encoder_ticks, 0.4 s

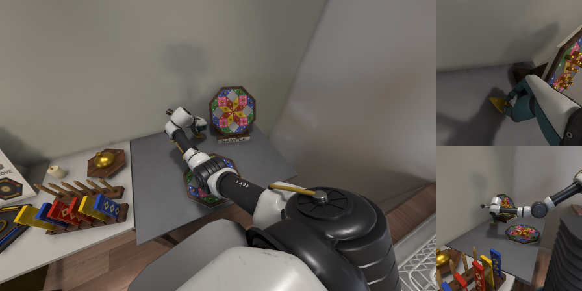R joints 48 -3 45 -39 -76 72, 644 -292 833, 1 -3 -100, 42 -90 3, 1, tips 15 34 124, 16 57 126, 6 44 66, -10 41 58, -22 41 53. Torso joints 338. Base. Camera 79 -46 1435, 53 -37 -76, -55 -84 2
2589,2008,2565,1605,1179,2864,1,15,34,124,16,57,126,6,44,66,-10,41,58,-22,41,53,338,0,0,2048

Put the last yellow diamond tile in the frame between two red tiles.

2501,2010,2796,1660,1138,2666,0,16,44,122,18,48,123,6,44,63,-10,41,57,-22,42,51,338,0,0,2048
